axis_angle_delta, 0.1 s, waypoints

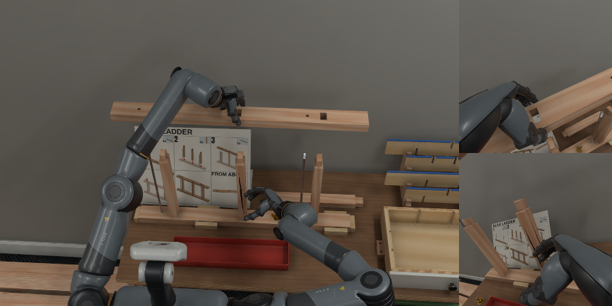R 539 -164 219, 1 82 -58, 100 -1 0, 69, tips 17 4 124, 27 89 125, 6 90 124, -13 40 67. L 638 -133 532, 0 -31 -95, -100 0 0, 51, tips 17 -18 123, 27 -86 125, 6 -86 125, -14 -43 56. Base. Camera -588 -267 1692, 68 9 -73, 8 -100 -5

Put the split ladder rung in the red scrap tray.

right position: 0.6 -1.4 0.3; rotation: 0.95 -0.07 0.32 1.9; gripper: 7.0; thumb: 0.0 0.1 0.0; index: 0.0 0.0 0.0; middle: 0.0 0.0 0.0; ring: 0.0 0.0 0.0
left position: 0.0 0.1 0.1; rotation: -0.95 0.31 -0.03 0.5; gripper: 3.6; thumb: 0.4 -3.1 -0.9; index: -0.1 1.7 -0.2; middle: 0.0 1.6 -0.3; ring: 0.0 0.0 0.0
base: 0.0 0.0 0.0
